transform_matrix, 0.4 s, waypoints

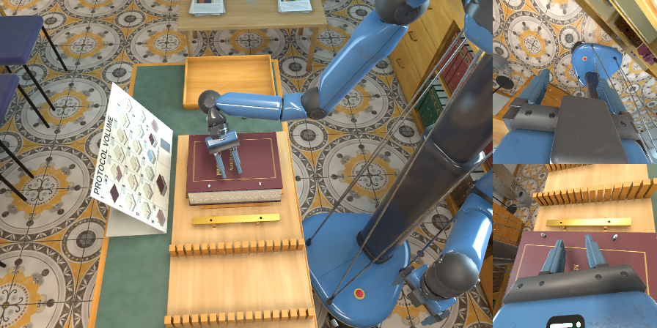R 482 -287 134, 9 75 -66, 98 -20 -9, 40. L 269 281 167, 0 0 -100, 0 -100 0, 94. Base. Camera 743 282 1105, -27 -49 -83, -88 48 1
right matrix: 0.195 0.977 0.090 0.482 0.632 -0.195 0.750 -0.287 0.750 -0.089 -0.656 0.134; gripper: 0.040
left matrix: 1.000 0.001 0.001 0.269 0.001 -1.000 0.000 0.281 0.001 0.000 -1.000 0.167; gripper: 0.094
base: 0.000 0.000 0.000

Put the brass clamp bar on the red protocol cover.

right matrix: -0.164 0.986 -0.011 0.499 0.805 0.140 0.576 -0.252 0.570 0.086 -0.817 0.135
left matrix: 1.000 0.001 0.001 0.269 0.001 -1.000 -0.001 0.281 0.001 0.001 -1.000 0.167
